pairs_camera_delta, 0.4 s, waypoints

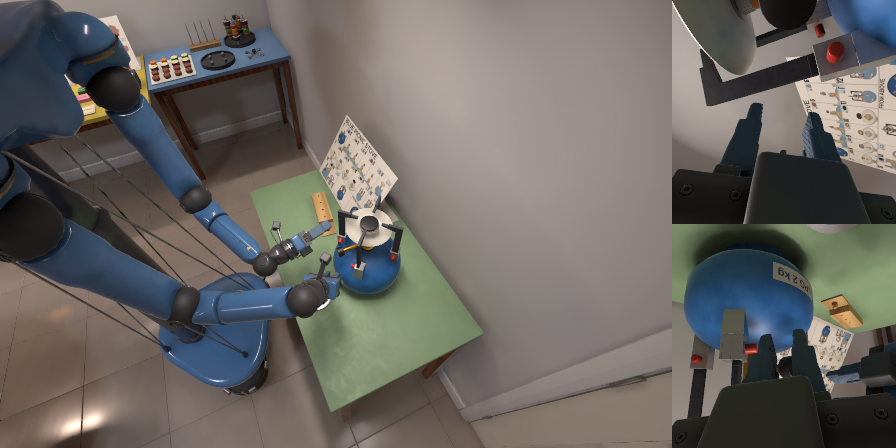R -12 161 934, 29 -8 96, -95 -11 28, 18. L -34 8 1000, 82 -52 24, -18 16 97, 41. Base. Camera 1046, -4 -59 -80

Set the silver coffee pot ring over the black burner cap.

R: position x=-62 y=+37 z=+62 rotation rx=-24.4 ry=-8.7 rz=-7.7 grip=+12 | L: position x=-19 y=-83 z=+44 rotation rx=+0.1 ry=-0.1 rz=-0.8 | base forward=+0 left=+0 turn_left=+0.0
